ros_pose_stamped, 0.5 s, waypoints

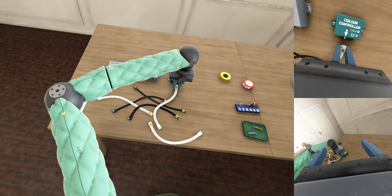R 639 -367 326, 70 71 -7, 67 -69 -26, 110. L 745 -15 24, 0 0 -100, -20 -98 0, 14. Camera 278 239 660, 53 -12 -84, -10 -99 8
right_pose: {position: {x: 0.6390, y: -0.3665, z: 0.3257}, orientation: {x: -0.707, y: -0.188, z: -0.589, w: 0.343}}
right_gripper: {position: 0.1100}
left_pose: {position: {x: 0.7450, y: -0.0149, z: 0.0243}, orientation: {x: 0.995, y: -0.100, z: -0.002, w: 0.001}}
left_gripper: {position: 0.0138}

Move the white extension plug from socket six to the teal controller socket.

right_pose: {position: {x: 0.6391, y: -0.3665, z: 0.3256}, orientation: {x: -0.707, y: -0.188, z: -0.589, w: 0.343}}
left_pose: {position: {x: 0.7497, y: -0.0158, z: 0.0222}, orientation: {x: 0.995, y: -0.100, z: -0.001, w: 0.001}}
left_gripper: {position: 0.0005}
